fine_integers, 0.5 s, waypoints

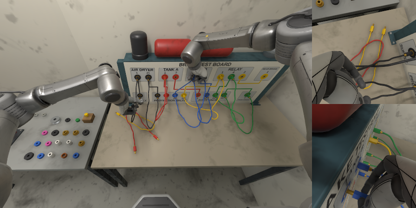R 749 -241 253, 33 17 -93, -4 -98 -19, 1, tips 18 38 122, 19 62 123, 7 49 68, -11 47 60. L 554 80 241, 43 -71 -56, 1 -62 78, 7, tips 17 -34 123, 18 -68 124, 7 -47 80, -10 -43 72. Base. Head -1 47. Camera 134 -1 704, 68 -1 -73, -1 -100 0
74940,-24093,25300,-29144,1099,-4872,76,1765,3835,12223,1888,6176,12346,674,4887,6780,-1076,4654,6039,55358,7971,24088,21960,2515,4957,685,1694,-3424,12266,1817,-6757,12415,663,-4703,7998,-1044,-4329,7178,0,0,0,-111,8212

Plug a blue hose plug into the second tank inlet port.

74035,-24030,25233,-29141,1097,-4923,0,1764,5933,11229,2286,4234,11196,672,4842,6828,-1074,4646,6085,55536,7972,23992,21965,2520,4949,691,1722,-3354,12199,1816,-6723,12413,628,-4751,8019,-1046,-4329,7187,27,0,4,-111,8212
